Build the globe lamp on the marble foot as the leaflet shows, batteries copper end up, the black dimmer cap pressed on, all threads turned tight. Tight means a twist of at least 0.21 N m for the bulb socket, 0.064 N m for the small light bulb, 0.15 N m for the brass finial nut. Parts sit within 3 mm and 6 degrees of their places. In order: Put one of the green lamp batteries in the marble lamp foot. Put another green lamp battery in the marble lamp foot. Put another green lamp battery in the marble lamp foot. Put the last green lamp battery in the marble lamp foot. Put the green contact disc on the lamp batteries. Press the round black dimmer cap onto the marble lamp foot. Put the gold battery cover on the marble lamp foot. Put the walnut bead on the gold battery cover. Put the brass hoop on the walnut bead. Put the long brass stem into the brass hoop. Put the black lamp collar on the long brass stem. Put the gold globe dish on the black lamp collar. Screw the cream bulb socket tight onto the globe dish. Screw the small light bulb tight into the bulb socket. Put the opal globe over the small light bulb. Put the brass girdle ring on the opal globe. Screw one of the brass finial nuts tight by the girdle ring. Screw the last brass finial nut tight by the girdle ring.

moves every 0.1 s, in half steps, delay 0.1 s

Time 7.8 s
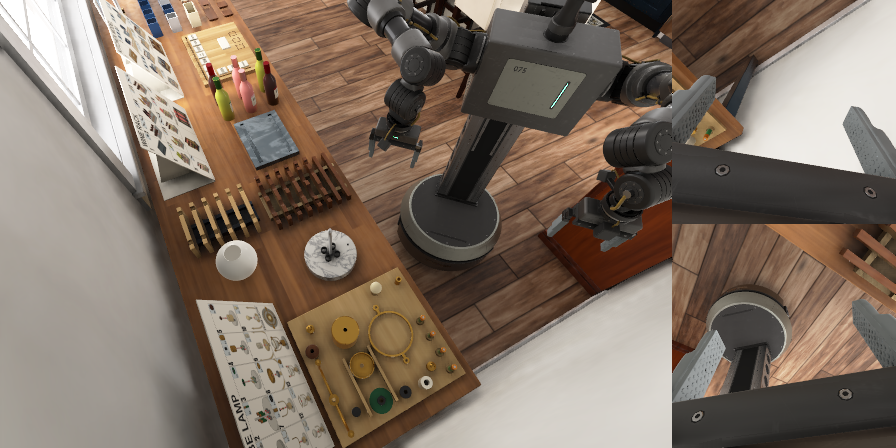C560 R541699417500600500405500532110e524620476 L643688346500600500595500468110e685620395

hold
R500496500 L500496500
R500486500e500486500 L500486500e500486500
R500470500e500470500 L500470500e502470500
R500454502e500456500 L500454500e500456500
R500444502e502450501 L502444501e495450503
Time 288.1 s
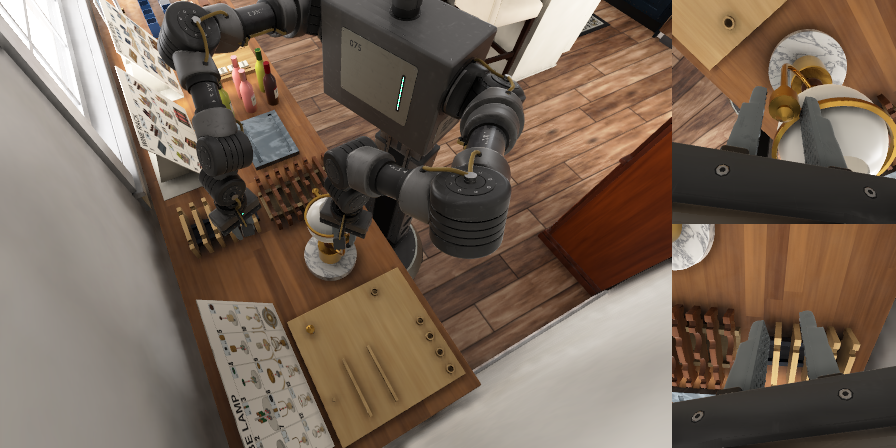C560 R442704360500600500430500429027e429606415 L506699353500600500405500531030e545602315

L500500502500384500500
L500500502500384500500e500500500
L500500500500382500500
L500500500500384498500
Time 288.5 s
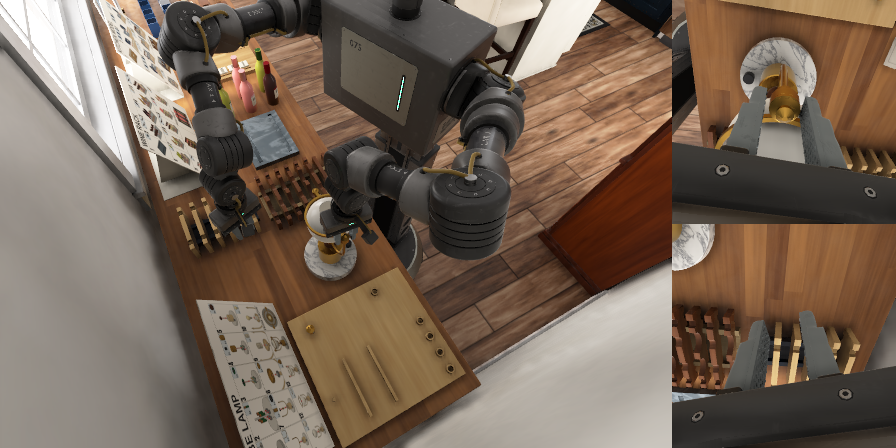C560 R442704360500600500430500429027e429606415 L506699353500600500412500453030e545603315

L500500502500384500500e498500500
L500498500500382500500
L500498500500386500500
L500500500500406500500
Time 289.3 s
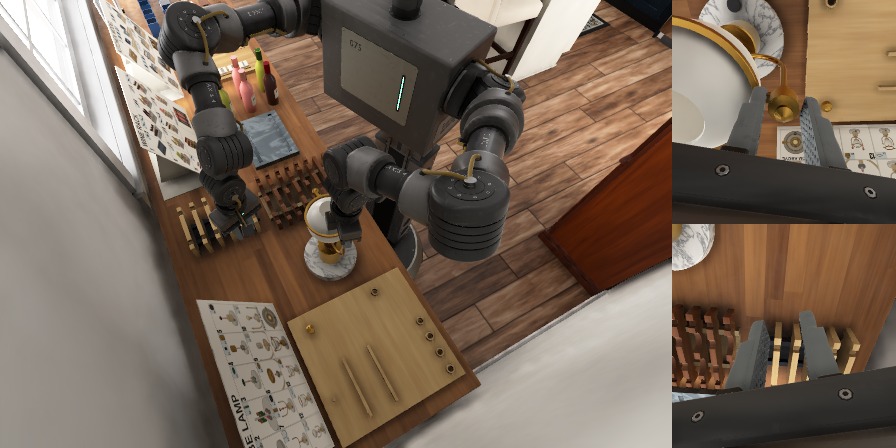C560 R442704360500600500430500429027e429606415 L506699353500600500523500403030e545604314

L500500502500500500470
hold
hold
hold
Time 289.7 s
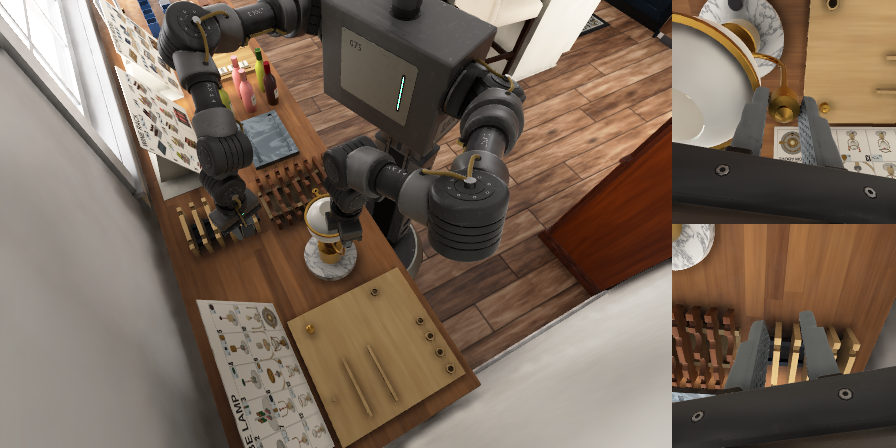C560 R442704360500600500430500429027e429606415 L506699353500600500525500403027e545604314

L500500500500504500500
L500500500500524500500e500494502
L500500500500548500500
L500500500500578500500
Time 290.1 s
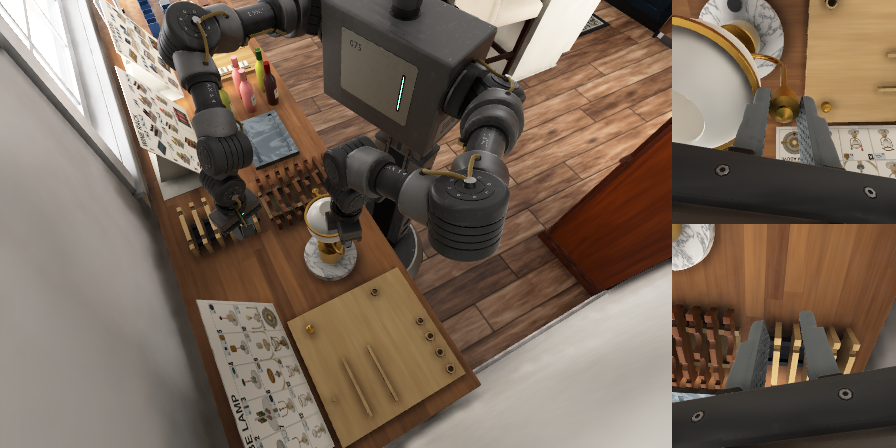C560 R442704360500600500430500429027e429606415 L506699353500600500519500402024e545604315

L500500500500600500500
L500500500500612500500e499494502
L500500500500616500500
L500500502500618500500
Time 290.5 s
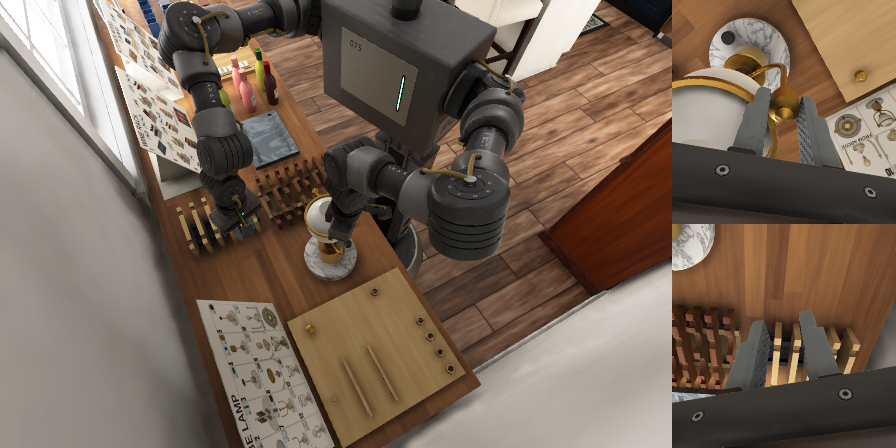C560 R442704360500600500430500429027e429606415 L506699353500600500458500409024e545603315

L500500502500618500500
L500500502500618500500e499494502
L500500502500618500500
L500500502500618500500
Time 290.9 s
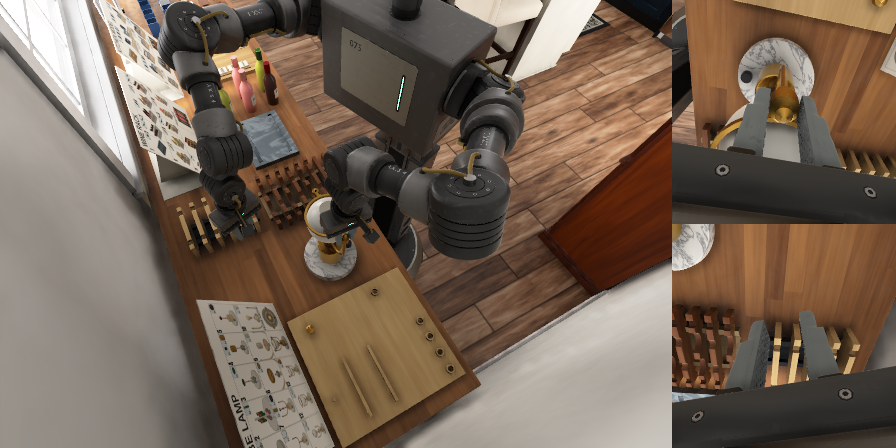C560 R442704360500600500430500429027e429606415 L506699353500600500405500468024e545603315

L500500502500616500500e500496502
L500500502500616500500
L500500502500618498500
L500500502500618498500
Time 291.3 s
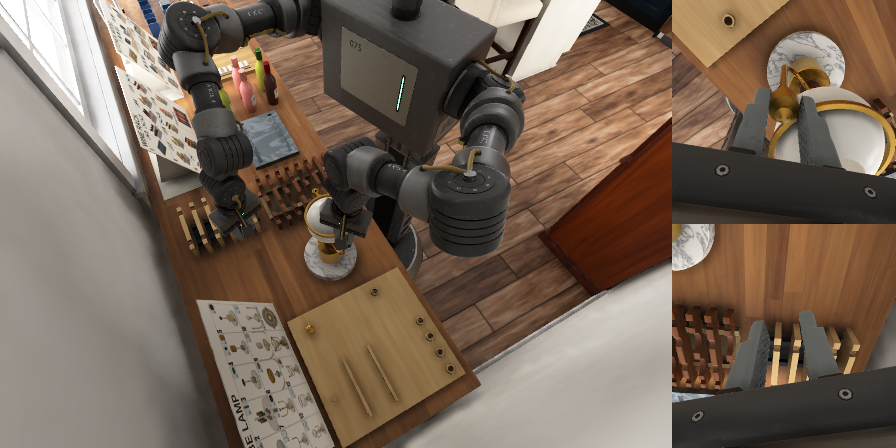C560 R442704360500600500430500429027e429606415 L506700353500600500411500546024e545602315

L502500501500618500500e499494502
L502500501500618500500
L502500501500616500500
L502500500500616500500
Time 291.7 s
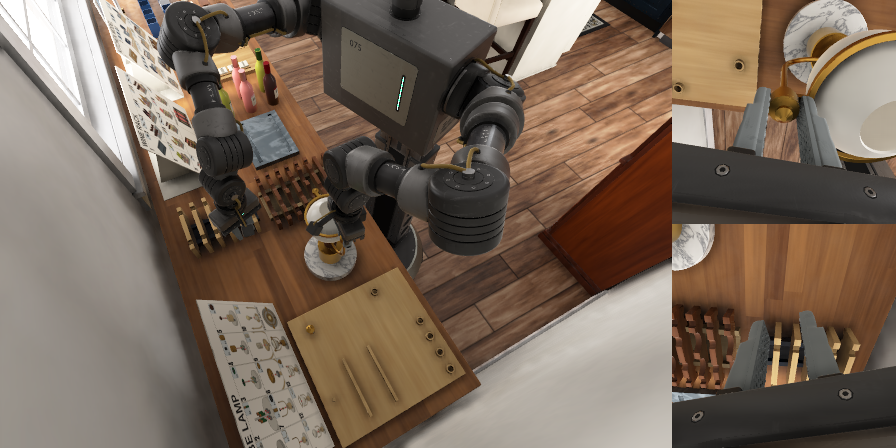C560 R442704360500600500430500429027e429606415 L506700353500600500472500596024e544601316

L502500500500618500500e499494504
L502500500500618500500
L500500500500618500500
L500500500500618500500
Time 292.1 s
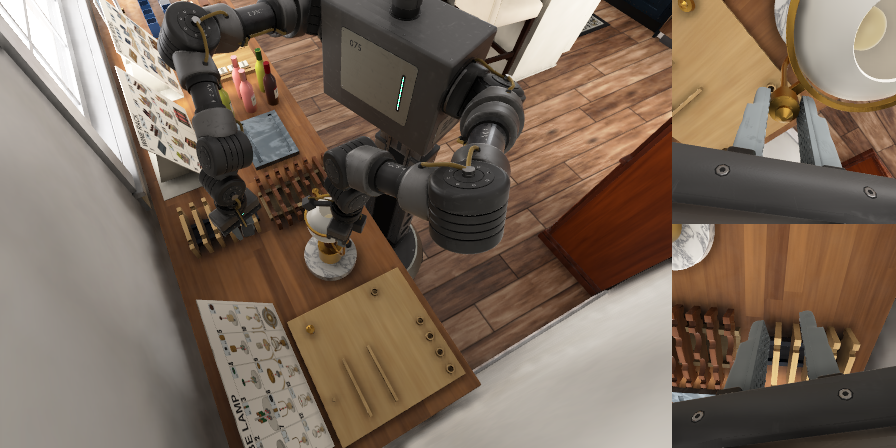C560 R442704361500600500430500429027e429606415 L506700353500600500550500587024e544601316

L502500500500616500500
L502500500500616500500e500494502
L500500500500616500500
L500500500500616500500
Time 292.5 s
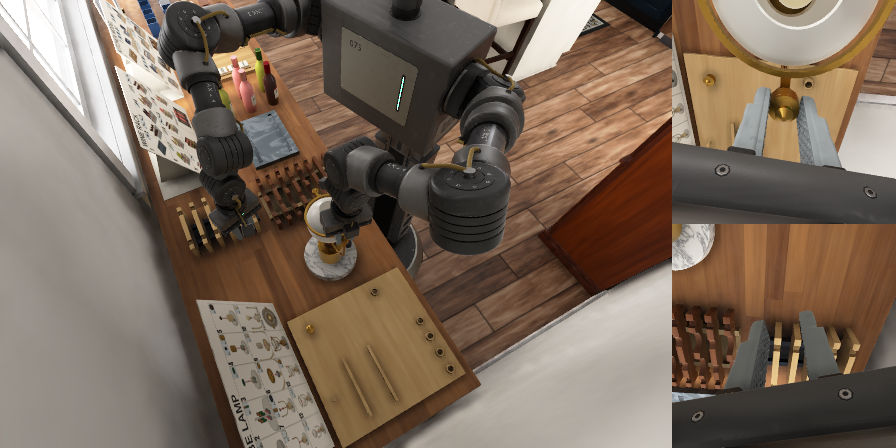C560 R442704360500600500430500429027e429606415 L506700353500600500594500534024e545601316

L500500500500612500500
L500500500500596500500e497494505
L500500500500570500500
L500500500500540500500
